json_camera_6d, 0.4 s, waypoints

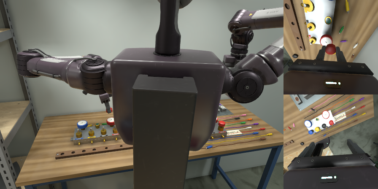R 431 -63 921, -1 91 42, 99 7 -12, 110. L -186 82 1092, 19 86 47, -25 -42 87, 34. Base. Camera 673, 1 -91 -42
{"right": {"position": [0.431, -0.063, 0.921], "rotation": [0.138, -0.416, 0.899, 0.990, 0.066, -0.122], "gripper": 0.110}, "left": {"position": [-0.186, 0.082, 1.092], "rotation": [-0.948, 0.284, -0.139, -0.253, -0.416, 0.874], "gripper": 0.034}, "base": [0.000, 0.000, 0.000]}

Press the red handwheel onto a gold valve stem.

{"right": {"position": [0.431, -0.063, 0.921], "rotation": [0.138, -0.416, 0.899, 0.990, 0.067, -0.121], "gripper": 0.110}, "left": {"position": [-0.141, 0.106, 1.025], "rotation": [-0.887, 0.003, 0.462, 0.426, -0.378, 0.822], "gripper": 0.023}, "base": [0.000, 0.000, 0.000]}
